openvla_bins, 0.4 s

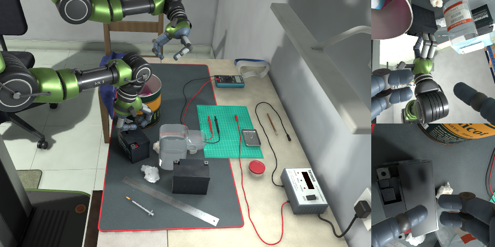R -160 10 1091, 19 59 78, 82 -54 21, 12, tips 0 -15 128, 12 14 130, -12 14 130. L -63 -220 1082, -33 93 -19, 87 21 -45, 46, tips 0 32 129, 12 -31 131, -12 -31 130. Base. Camera 862, 7 -74 -67

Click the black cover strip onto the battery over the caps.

128 133 131 130 130 126 15 128 129 129 128 127 129 128 127 129 128 128 128 128 128 128 92 128 128 128 128 128 128 128 128 128 128 128 128
